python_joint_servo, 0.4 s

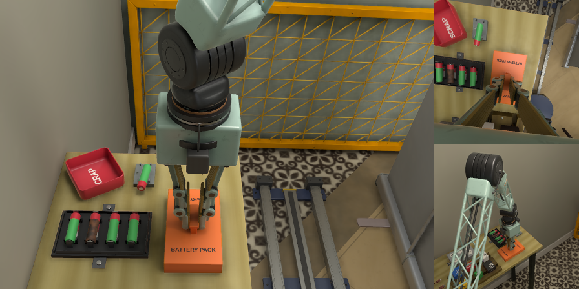R joints 53 41 114 0 25 -143, 452 -556 58, 0 0 -100, -100 -1 0, 15. Torso joints 158. Camera 463 -42 711, -6 -73 -68, -100 2 6
arm.servo_j([0.920, 0.718, 1.994, -0.007, 0.428, -2.496])
arm.gripper.move(0.015)
torso.move(0.158)

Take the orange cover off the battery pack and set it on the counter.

arm.servo_j([0.920, 0.720, 1.994, -0.007, 0.427, -2.496])
arm.gripper.move(0.030)
